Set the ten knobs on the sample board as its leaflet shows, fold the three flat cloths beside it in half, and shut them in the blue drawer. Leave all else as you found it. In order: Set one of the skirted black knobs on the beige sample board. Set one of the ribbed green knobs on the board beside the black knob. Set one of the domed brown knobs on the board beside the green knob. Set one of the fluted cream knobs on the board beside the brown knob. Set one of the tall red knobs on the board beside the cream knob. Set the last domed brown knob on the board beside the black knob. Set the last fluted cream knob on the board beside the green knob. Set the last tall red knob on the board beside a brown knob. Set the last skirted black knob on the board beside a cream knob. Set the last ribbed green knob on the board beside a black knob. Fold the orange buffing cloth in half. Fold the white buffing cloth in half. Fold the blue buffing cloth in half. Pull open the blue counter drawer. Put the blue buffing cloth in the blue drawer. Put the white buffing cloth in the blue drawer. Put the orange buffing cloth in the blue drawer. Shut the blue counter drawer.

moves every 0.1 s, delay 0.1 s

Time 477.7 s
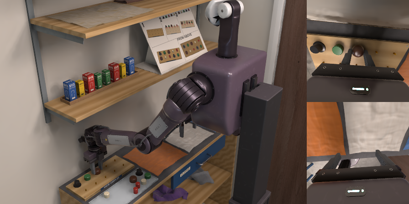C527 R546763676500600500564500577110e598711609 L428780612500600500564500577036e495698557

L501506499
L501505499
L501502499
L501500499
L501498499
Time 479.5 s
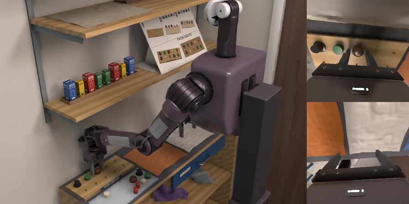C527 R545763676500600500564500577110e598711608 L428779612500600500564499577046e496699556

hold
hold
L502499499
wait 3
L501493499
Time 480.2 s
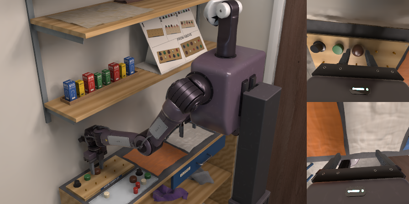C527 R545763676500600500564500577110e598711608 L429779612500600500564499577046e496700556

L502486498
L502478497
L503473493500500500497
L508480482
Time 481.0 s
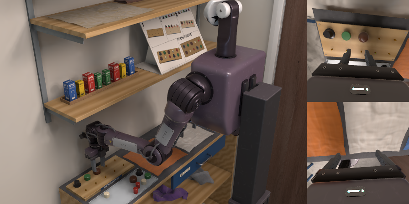C527 R545763676500600500564500577110e598711608 L433768601500600501564499577043e506707547

L515503464499500500496
L515503464
L516503464
L515504466
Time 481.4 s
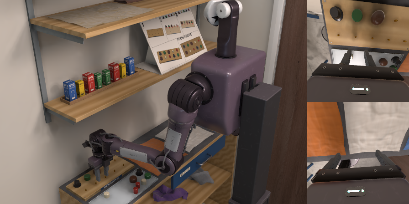C527 R545763676500600500564500577110e598711609 L441770583500600500564500577039e520711536

L513508470
L509519481
L504528492
L501525497
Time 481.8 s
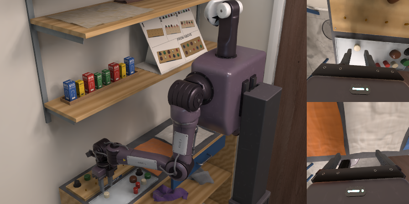C527 R545763676500600500564500577110e598711609 L445775572500600500564500577039e526712532

L500516499
L501507499
hold
hold
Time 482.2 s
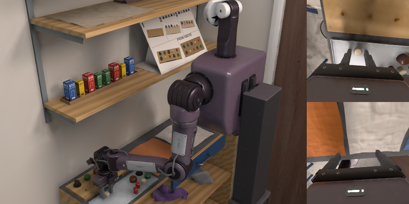C527 R545763677500600500564500577110e598711609 L445783572500600500564500577039e525712531

hold
hold
hold
L500499501
L500499501
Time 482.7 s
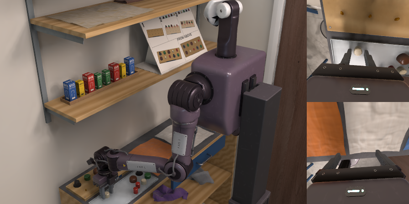C527 R545763676500600500564500577110e598711609 L446783572500600500564500577039e525712531

hold
hold
L500499500500500500461
hold
hold
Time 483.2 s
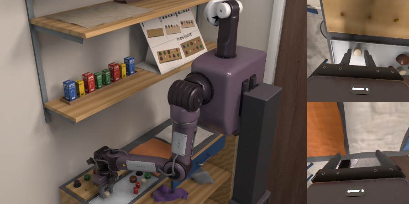C527 R545763676500600500564500577110e598711609 L445783572500600500564500577039e524712531

hold
hold
hold
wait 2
L501494499
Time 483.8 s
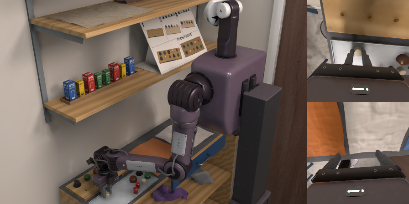C527 R545763676500600500564500577110e598711609 L445783572500600500564500577024e524712531

L501486499
L501475501
L501468505
L499477517
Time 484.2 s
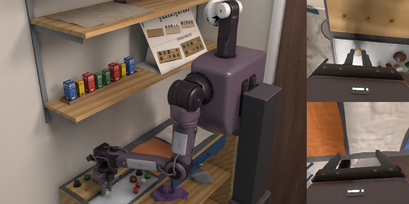C527 R545763676500600500564500577110e598711609 L445775573500600500564500577024e526712532

L497489530
L495496537
L495499539
L495499539
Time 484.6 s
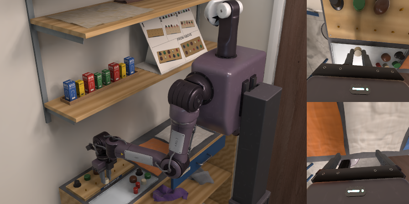C527 R545763676500600500564500577110e598711609 L443770586500600499564500577024e518711538

L496499540
L496499540
L496498540
L496498540
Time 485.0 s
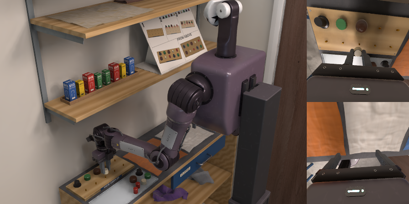C527 R545763676500600500564500577110e598711609 L441770602500600499564500577024e511708545

L496500539
L496503535
L497507529
L499509517
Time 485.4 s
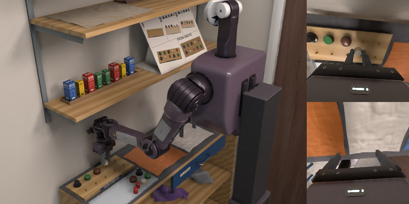C527 R545763677500600500564500577110e599711608 L439771619500600499563500577024e502702556

L500510505
L501506499
hold
hold
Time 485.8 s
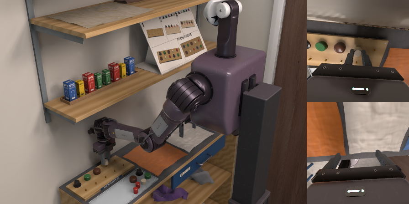C527 R545763677500600500564500577110e599711608 L438775624500600500563500577024e499699560

hold
hold
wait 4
L501500498
L501501498
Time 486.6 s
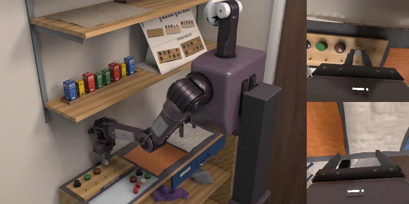C527 R545763676500600500564500577110e599711608 L438775624500600500564500577024e499699560

L501503499
L501504499
L501505499
L500505499
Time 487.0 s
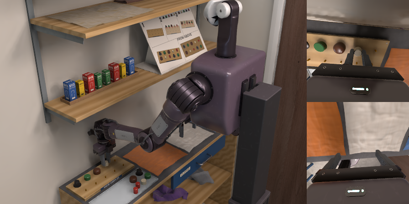C527 R545763676500600500564500577110e599711608 L438777624500600500564500577024e499699560

L501505499
L501506499
L501508499
L501509498
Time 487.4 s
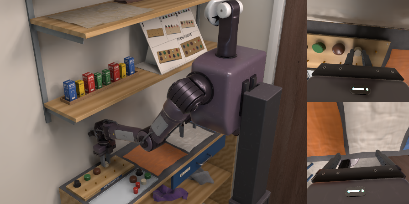C527 R545763676500600500564500577110e599711609 L438779624500600500564500577024e498698561

L501509498
L501509498
hold
hold
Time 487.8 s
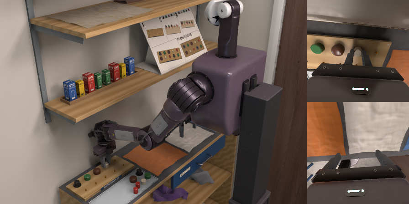C527 R545763676500600500564500577110e598711609 L438780624500600500564500577024e498698562

hold
L501505498
L501504498
L501502498
L501499498
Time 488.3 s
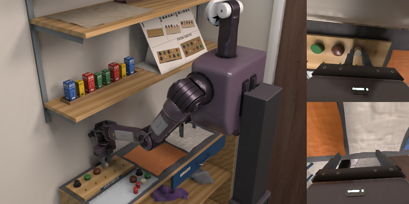C527 R545763677500600500564500577110e598711609 L438780624500600500564500577024e498698561

L501498498
L501497498
hold
hold
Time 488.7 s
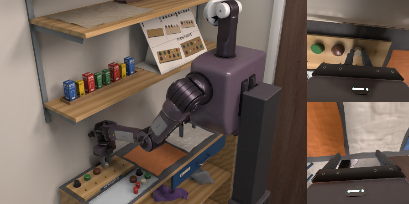C527 R545763677500600500564500577110e598711608 L438780624500600500564500577024e499699561

L501497498500500500512
hold
hold
hold
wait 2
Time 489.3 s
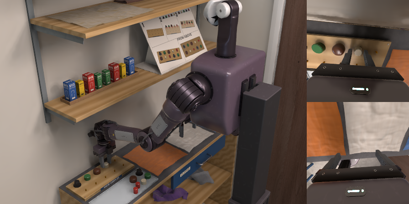C527 R545763676500600500564500577110e599711608 L438779624500600500563500577036e499699561

L500499500
hold
hold
hold
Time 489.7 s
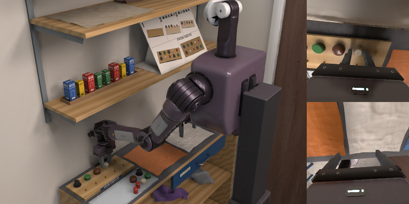C527 R545763677500600500564500577110e598711608 L438779624500600500564500577036e498698561

hold
L501493499
L501485499
L503476497500501500500
L505471495500504500500
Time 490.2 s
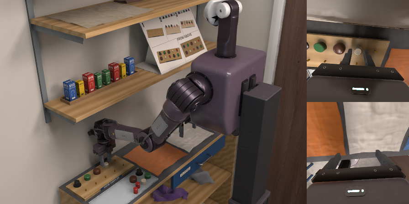C527 R545763677500600500564500577110e598711608 L438775624500600500564500577036e500700559

L511480489500508500500
L517493484500512500500
L520500482500514500500
L520501482500515500500
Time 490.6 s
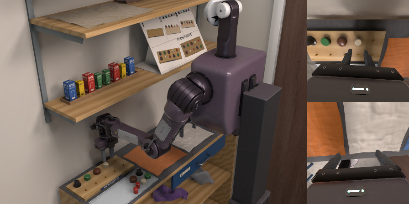C527 R545763676500600500564500577110e598711608 L444768619500600500574500567036e507705552

L520501482500515500500
L520501481500515500497
L520502481500515500500
L521502482500515500500
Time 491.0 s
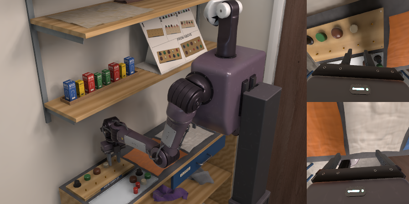C527 R545763676500600500564500577110e598711608 L451768612500600500586500551036e513709546

L521501482500515499500
L520501482500514499500
L520501482500514500500
L520501482500515500500
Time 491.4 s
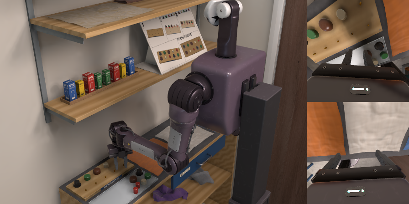C527 R545763676500600500564500577110e598711609 L460769604500600500595500530033e522711539

L520501482500515500500
L521501482500515500500
L520501481500515500500
L520502481499514500500
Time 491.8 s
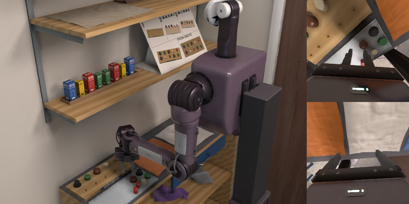C527 R545763676500600500564500577110e598711609 L471770596500600501600500504033e532712530

L520502482499514500500
L518505484500514500500
L513516488500510500500
L507526494500505499500
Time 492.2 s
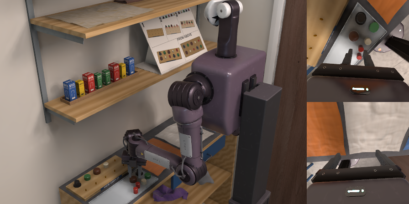C527 R545763676500600500564500577110e598711609 L478771589500600500599500484033e537711524

L503525497e484500492
L501517499
L500508500
L501501500
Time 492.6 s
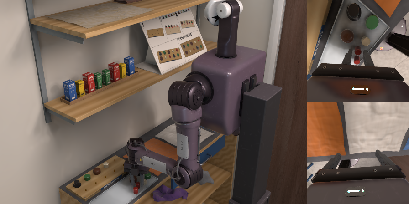C527 R545763677500600500564500577110e598711609 L480781587500600500598500480033e532711519

hold
hold
L500500499500500501467
hold
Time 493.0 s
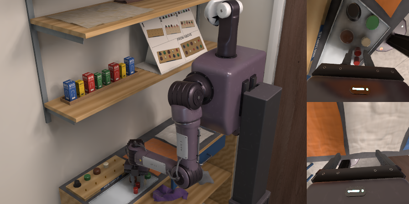C527 R545763676500600500564500577110e598711609 L480782588500600500598500480033e531711519

hold
hold
hold
hold
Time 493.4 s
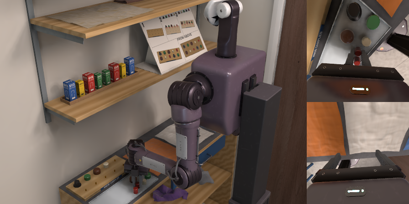C527 R545763676500600500564500577110e598711609 L480782588500600500598500480020e531711518

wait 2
L501493500
L501485500
L500475501500499500500
L499469502500498500500
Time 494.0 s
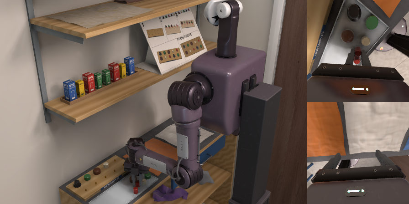C527 R545763676500600500564500577110e598711609 L480777588500600500598500480020e535711521

L495477508500494500500
L490489516500489500500
L486496520500487500500
L486499521500486500500
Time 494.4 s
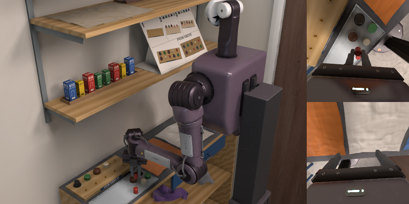C527 R545763676500600500564500577110e598711609 L476769593500600500600500492020e534712529

L486500521500486500500
L487499521500486500500
L487499521501486500500
L487499522501486500500
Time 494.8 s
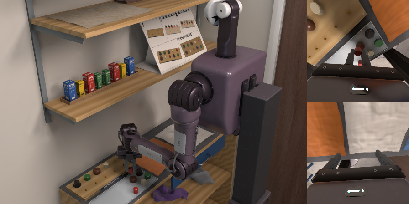C527 R545763677500600500564500577110e598711609 L470769601500600500599500511020e528712534

L486499522500486501500
L486499521500486501500
L486499521500486500500
L487499521500486500500
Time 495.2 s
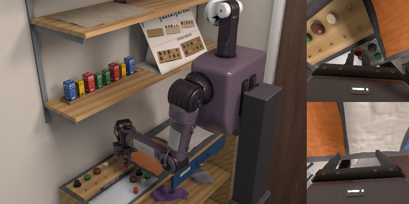C527 R545763677500600500564500577110e599711609 L463769613500600500594500535020e518710544

L487499522501486500500
L487499521501486500500
L487498521500486501500
L486498521500486501500
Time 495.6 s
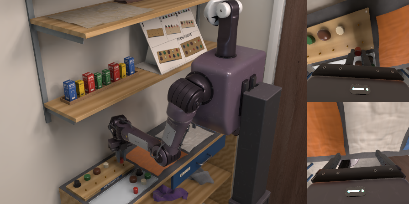C527 R545763677500600500564500577110e599711609 L457769622500600500583500555020e511706552

L486499521501486500500
L487500521501486500500
L488503519500487500500
L490507516500489500500
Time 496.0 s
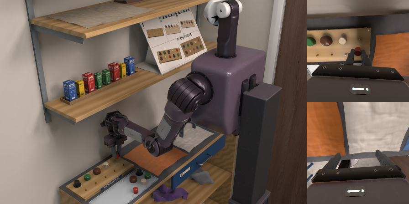C527 R545763677500600500564500577110e599711609 L450770632500600500570500572020e504700562

L495509509
L499510502500498501500
L501506498
L501501498
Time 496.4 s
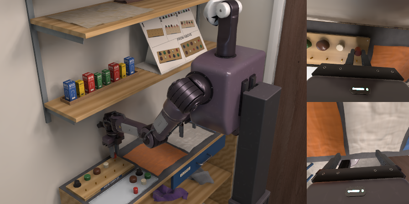C527 R545763677500600500564500577110e599711608 L448774636500600499563501577020e501697565

hold
hold
hold
L501501499
L501503499
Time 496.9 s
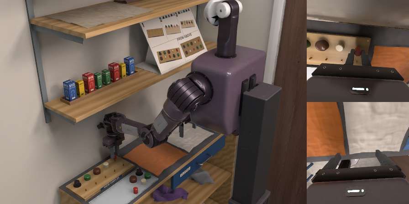C527 R545763677500600500564500577110e599711608 L448774636500600500563500577020e501697565

L501504499
L501505499
L501505499
L501505499
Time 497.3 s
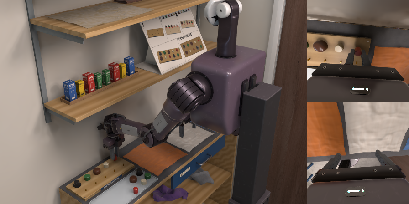C527 R545763677500600500564500577110e599711608 L448777636500600500563501577020e501697566

L501506498
L501508498
L501510498
L501510499
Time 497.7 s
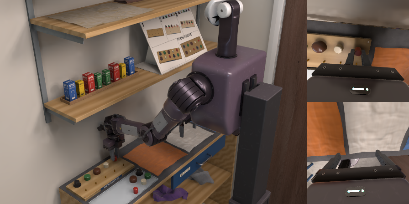C527 R545763676500600500564500577110e599711609 L448778636499600500563501577020e500696567

hold
L501506498
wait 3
L501504498
L501502498
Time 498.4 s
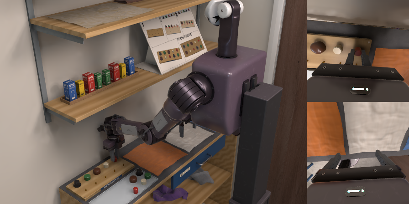C527 R545763676500600500564500577110e598711609 L448779636500600500563501577020e500695567

L501499498
L501498499
L501497499
hold
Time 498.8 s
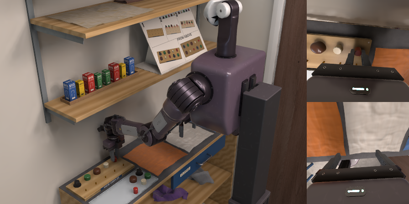C527 R545763677500600500564500577110e598711608 L448779636500600499563501577020e500696567

hold
L501497499501500500519
hold
hold
hold
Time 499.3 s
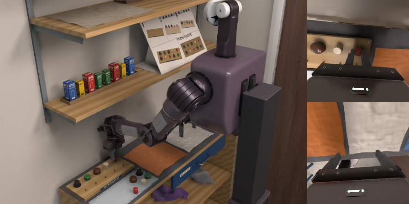C527 R545763677500600500564500577110e599711608 L448779636500600500563500577020e501697566

hold
hold
hold
hold
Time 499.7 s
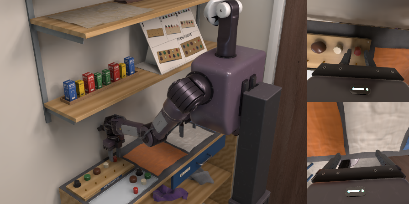C527 R545763676500600500564500577110e599711608 L448778636500600500563500577039e501697566

hold
L501499498
hold
hold
hold
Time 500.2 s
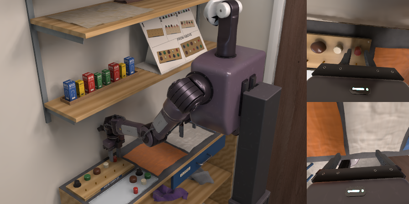C527 R545763677500600500564500577110e599711608 L448778636500600500563500577039e501697566

L501493499
L501486498
L502478496500501500500
L505474492500502500500
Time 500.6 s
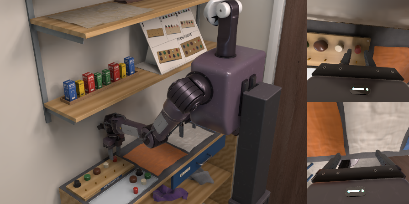C527 R545763677500600500564500577110e599711608 L448774636500600500564500577039e502698565

L512482482500505500500
L519494472500508500503
L522500468500509500500
L523502467500510500504
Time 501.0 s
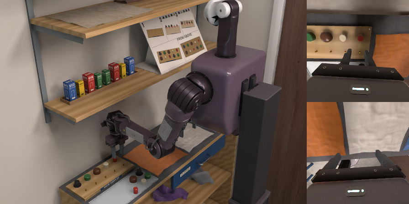C527 R545763677500600500564500577110e599711608 L454768627499600501570500571039e508704556

L523503467499510499500
L522503467499509499504
L522503467500509500500
L523503467500510500500
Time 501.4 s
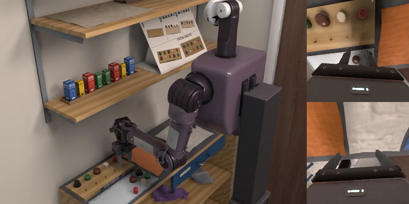C527 R545763677500600500564500577110e598711609 L466770611500600500581500558044e522711540

L522504469500509500500
L519508472500508500500
L512520482500505500500
L505529492500502500500
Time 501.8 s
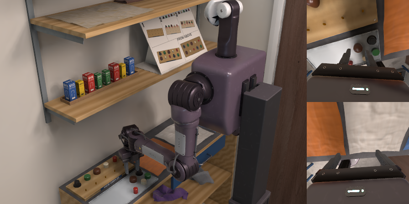C527 R545763676500600500564500577110e598711609 L474774600500600501588500548044e530712529

L501525497
L501515500
L501507500
L501501499500500500500
